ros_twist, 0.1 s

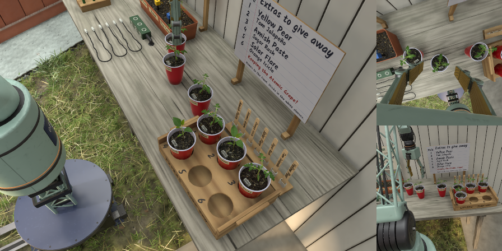R 698 25 1034, -1 -2 -100, -40 -91 2, 110. Base. Camera 291 -800 1672, 29 52 -80, 87 -48 1

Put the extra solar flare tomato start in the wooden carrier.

twist: {linear: {x: 0.104, y: 0.212, z: -0.008}, angular: {x: -0.05, y: -0.01, z: -0.15}}
gripper: {position: 0.110}
cmd_vel: {linear: {x: 0.000, y: 0.000}, angular: {z: 0.00}}
